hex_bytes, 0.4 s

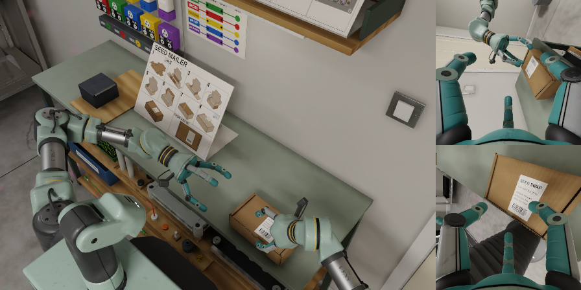R 146 992 611, -37 77 52, 45 64 -62, 80, tips 0 -49 150, 43 23 151, -39 23 152. L -7 894 685, 81 21 -55, -49 76 -43, 120, tips 0 68 147, 59 -34 147, -59 -34 147. Base. Camera 1106, 0 72 69, 100 0 0

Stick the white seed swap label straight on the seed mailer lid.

6DC96F4F18008008002098007AF7F380680D7EC7D88137F0804801801800800800269800800800800800800800800800800800800
